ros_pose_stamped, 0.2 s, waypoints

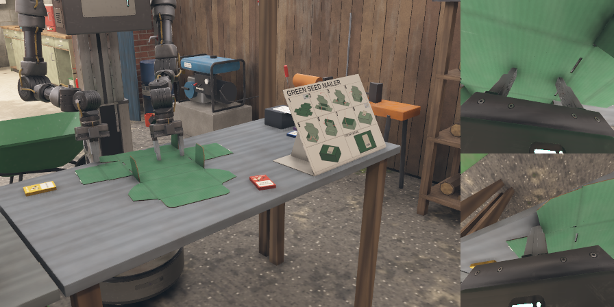R 415 -203 22, 23 -4 -97, 6 100 -2, 0. L 526 39 17, 25 -2 -97, 7 100 0, 80. Base. Camera 1937 -592 574, -79 50 -34, 54 84 -2
right_pose: {position: {x: 0.4153, y: -0.2027, z: 0.0218}, orientation: {x: 0.031, y: 0.992, z: -0.015, w: 0.119}}
right_gripper: {position: 0.0000}
left_pose: {position: {x: 0.5257, y: 0.0385, z: 0.0167}, orientation: {x: 0.034, y: 0.992, z: -0.003, w: 0.126}}
left_gripper: {position: 0.0798}
base: {forward: 0.0000, left: 0.0000, turn_left: 0.000}

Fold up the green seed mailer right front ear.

right_pose: {position: {x: 0.4183, y: -0.1927, z: 0.0403}, orientation: {x: 0.032, y: 0.992, z: -0.004, w: 0.119}}
right_gripper: {position: 0.0005}
left_pose: {position: {x: 0.5240, y: 0.0392, z: 0.0047}, orientation: {x: 0.034, y: 0.992, z: 0.000, w: 0.122}}
left_gripper: {position: 0.0799}
